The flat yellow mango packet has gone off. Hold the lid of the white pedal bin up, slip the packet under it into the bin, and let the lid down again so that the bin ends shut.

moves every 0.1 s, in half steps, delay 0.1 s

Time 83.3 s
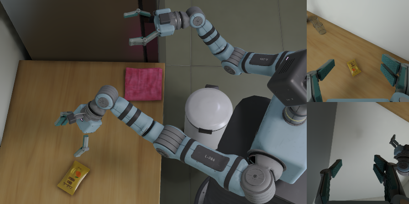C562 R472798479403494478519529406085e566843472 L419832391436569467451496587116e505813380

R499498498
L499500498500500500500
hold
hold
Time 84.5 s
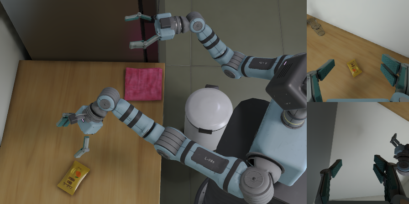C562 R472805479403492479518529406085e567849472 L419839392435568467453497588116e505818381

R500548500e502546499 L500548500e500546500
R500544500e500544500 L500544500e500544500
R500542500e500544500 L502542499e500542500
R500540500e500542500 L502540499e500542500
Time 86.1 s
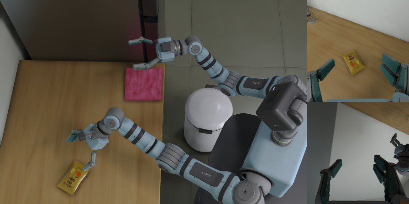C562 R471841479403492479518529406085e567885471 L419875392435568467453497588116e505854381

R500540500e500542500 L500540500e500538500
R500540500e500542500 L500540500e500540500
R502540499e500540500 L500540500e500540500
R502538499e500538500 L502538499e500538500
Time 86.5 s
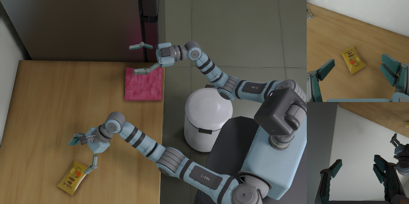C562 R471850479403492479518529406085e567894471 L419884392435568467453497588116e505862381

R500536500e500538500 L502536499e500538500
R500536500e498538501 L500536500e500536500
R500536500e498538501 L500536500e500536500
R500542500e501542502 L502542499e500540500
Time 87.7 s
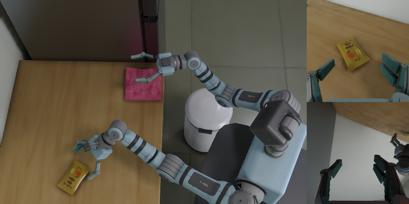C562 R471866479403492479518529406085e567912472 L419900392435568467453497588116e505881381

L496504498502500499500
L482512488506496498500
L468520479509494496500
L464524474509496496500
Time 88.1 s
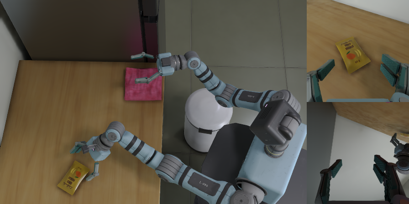C562 R472866479403492479518529406085e567912472 L416902390436570467451496587116e504879380

L470522475508498497500
L479518478
L487512482503500500500
L493506490
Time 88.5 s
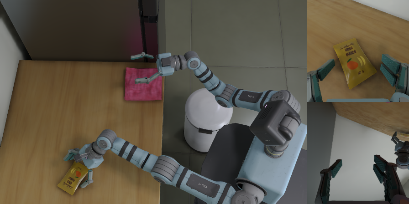C562 R471866479403492479518529406085e567912472 L411907385438572469449493586116e500869376

hold
hold
hold
L499500498
L495502493
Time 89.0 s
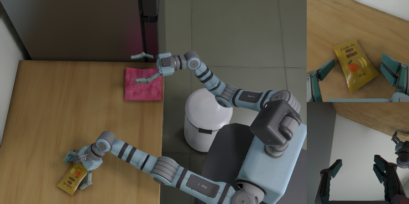C562 R471866479403492479518529406085e567912472 L410907384438572469449493586116e500870375

L491500491500502500500
L491500491
L494502492
L497504495
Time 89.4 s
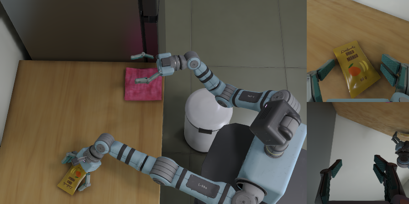C562 R471866479403492479518529406085e567912472 L409907382438572470450493586116e499867374

L499506498
L500510500
L500500500
hold
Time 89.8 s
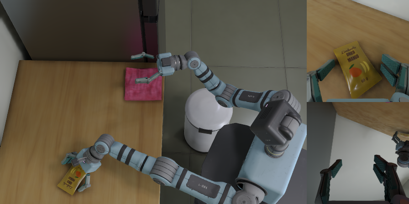C562 R472866479403492479518529406085e567912472 L409908382437572470450493586116e499866373

hold
hold
hold
hold
Re500500500 L502492503504500499477e500522500
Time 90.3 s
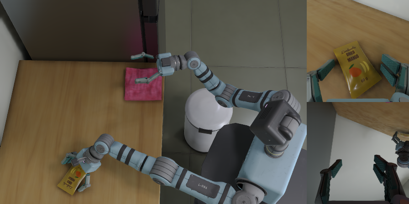C562 R471866479403492479518529406085e567912472 L409907382438572470450493586116e499866373

L508486504506500498460
L510488503507500495460
L508492501507500495460
L506494501507500495490
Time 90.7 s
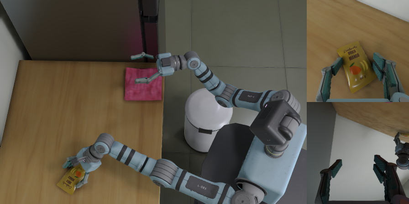C562 R471866479403492479518529406085e567912472 L410905383439575473450490586071e499871373

L504496499507500495490
L503496500505500497490
L501498502505500497490
L499498498507502495490
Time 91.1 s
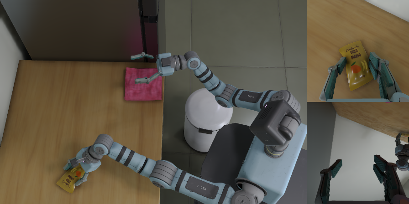C562 R471866479403492479518529406085e567912472 L411904383441578477450488586062e499871372

L498500497507502495490
L499500498503500498490
L500500500502500499490
L500500500500500500490
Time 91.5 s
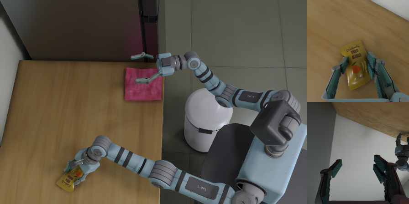C562 R471866479403492479518529406085e567912472 L410904383443580480450486585050e498867371

L500500500500500500490
L500500500500500500490
L500500500500500500490
L500500500500500500490
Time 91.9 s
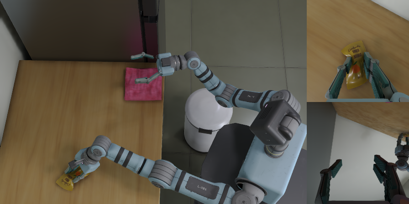C562 R471866479403492479518529406085e567912472 L410904383443580480450486585031e498867371

L500500500500500500490
L500500500500500500490
L502500499500500500491
L500500497500500500492
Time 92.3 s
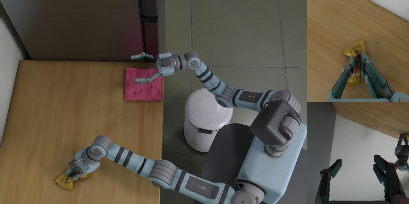C562 R471866479403492479518529406085e567912472 L410904383443580480450486585015e498866371

L499500498500500500495
hold
hold
hold
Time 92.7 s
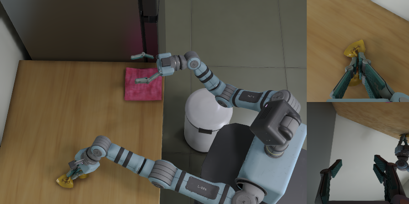C562 R472866479403492479518529406085e567912472 L410904382443580480450486585004e498866371

hold
hold
hold
hold
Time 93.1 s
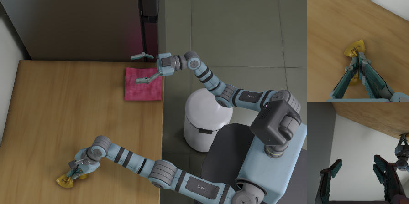C562 R472866479403492479518529406085e567912472 L410904382443580480450486585004e498866371

hold
hold
hold
hold
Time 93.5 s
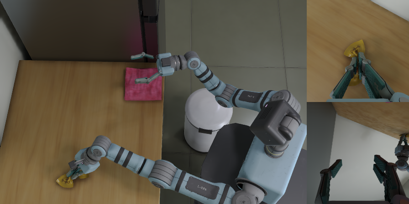C562 R472866479403492479518529406085e567912472 L410904383443580480450486585003e498866371

hold
hold
hold
L500502500
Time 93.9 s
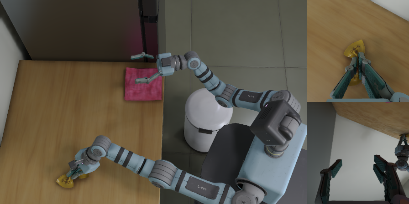C562 R472866479403492479518529406085e567912472 L410904383443580480450486585003e498866371

hold
hold
hold
hold
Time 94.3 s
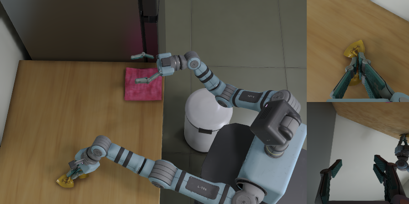C562 R472866479403492479518529406085e567912472 L410904383443580480450486585003e498867371

hold
hold
hold
hold
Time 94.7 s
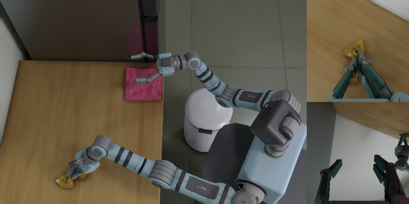C562 R472866479403492479518529406085e567912472 L410904383443580480450486585003e498867371

hold
hold
hold
hold
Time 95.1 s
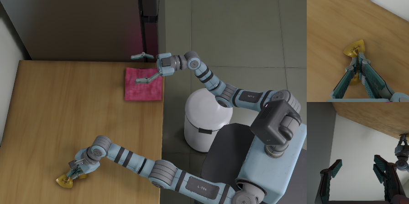C562 R472866479403492479518529406085e567912472 L410904383443580480450486585003e498867371

hold
hold
hold
hold
hold
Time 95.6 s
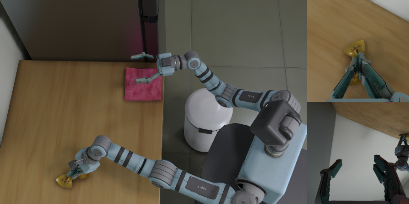C562 R472866479403492479518529406085e567912472 L410904383443580480450486585002e498867371

hold
hold
hold
hold
hold
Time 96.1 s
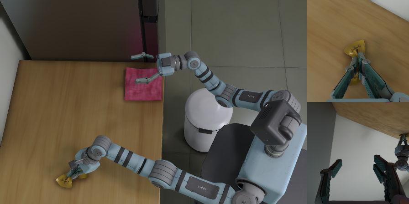C562 R472866479403492479518529406085e567912472 L410904383443580480450486585002e498867371

hold
hold
hold
hold
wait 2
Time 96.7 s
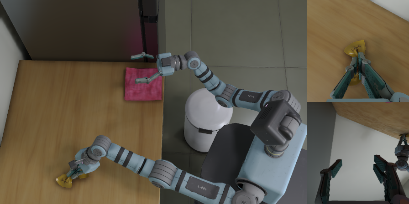C562 R472866479403492479518529406085e567912472 L410904383443580480450486585002e498867371

hold
hold
hold
hold
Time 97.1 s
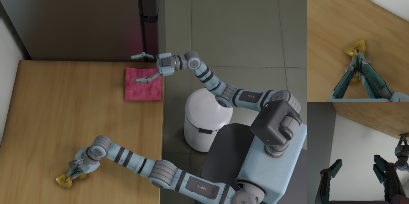C562 R472866479403492479518529406085e567912472 L410904383443580480450486585002e498867371

hold
hold
hold
hold
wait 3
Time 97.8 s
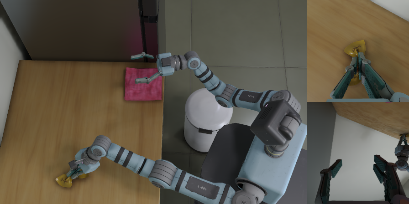C562 R472866479403492479518529406085e567912472 L410904383443580480450486585002e498867371

hold
hold
hold
hold
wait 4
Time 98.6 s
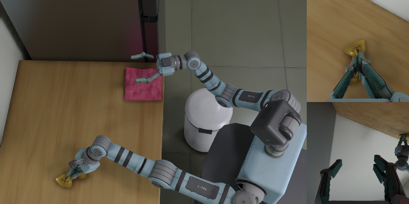C562 R472866479403492479518529406085e567912472 L410904383443580480450486585002e498867371

hold
hold
hold
hold
hold
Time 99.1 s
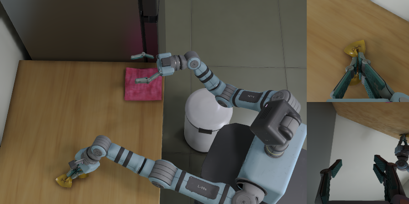C562 R472866479403492479518529406085e567912472 L410904383443580480450486585002e498867371

hold
hold
hold
hold
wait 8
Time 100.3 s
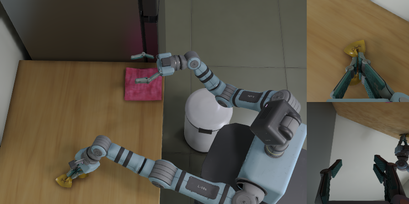C562 R472866479403492479518529406085e567912472 L410904383443580480450486585002e498867371

hold
hold
hold
hold
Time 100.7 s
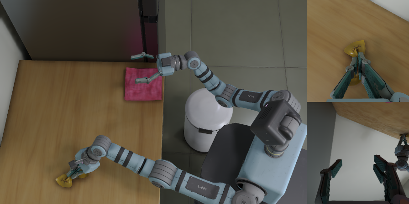C562 R472866479403492479518529406085e567912472 L410904383443580480450486585002e498867371

hold
hold
hold
hold
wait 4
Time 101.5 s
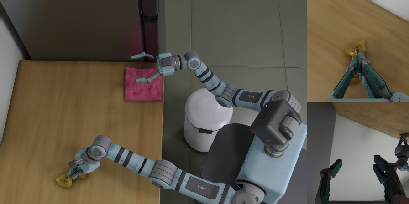C562 R472866479403492479518529406085e567912472 L410904383443580480450486585002e498867371

hold
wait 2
L503476493496500498500
L507448495
L519428523513494501500
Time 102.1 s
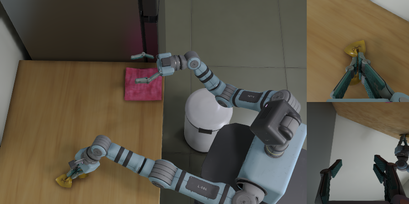C562 R471866479403492479518529406085e567912472 L410902382443580479450487586002e498865371

L533426557534486500500
L540440584550480499500
L540458599558476496500
L543462607563476492500
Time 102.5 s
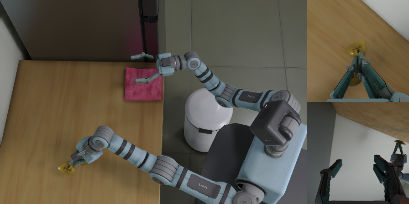C562 R471866479403492479518529406085e567912472 L416888393445583492443470576002e499860373

L548456610566478490500
L551454611567480487500
L554454611565482484500
L557452612564484479500
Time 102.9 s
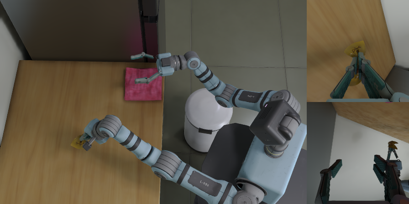C562 R471866479403492479518529406085e567912472 L426879416449583522429445545002e501860378

L560452612567486477500
L561450607568488474500
L561450604565490471500
L563450600563492468500
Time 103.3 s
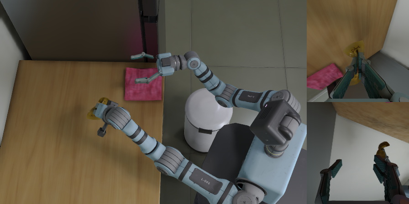C562 R471866479403492479518529406085e567912472 L438869439457573554417444509002e504863382

L564452597562494466500
L565452592561496462500
L560456582557498460500
L549464563546500465500
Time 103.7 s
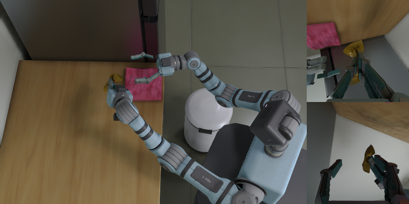C562 R471866479403492479518529406085e567912472 L451859459469552579407468484002e507867386

L537472542535500473500
L521484519520500486500
hold
hold
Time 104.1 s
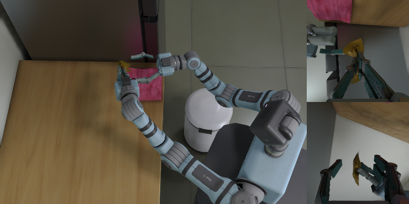C562 R471866479403492479518529406085e567912472 L459853469476537590403491478002e509871389

L500500500
hold
hold
hold
